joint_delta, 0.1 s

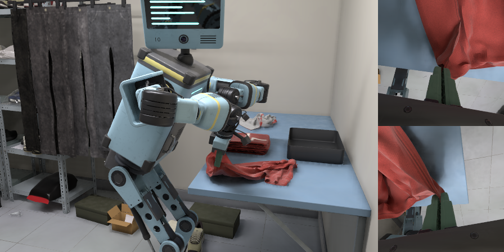R joints 132 68 -115 136 103 -73 63, 313 -240 914, -20 21 -96, -1 -98 -22, 3. L joints 109 6 -87 119 90 -89 111, 281 -51 924, -12 -7 -99, -1 -100 8, 2. Torso joints 411. Base. Camera 567 -1427 1361, -29 93 -25, 96 29 0

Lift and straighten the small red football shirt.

R507500512490518491480497 L499553520532500510471503 B500500500
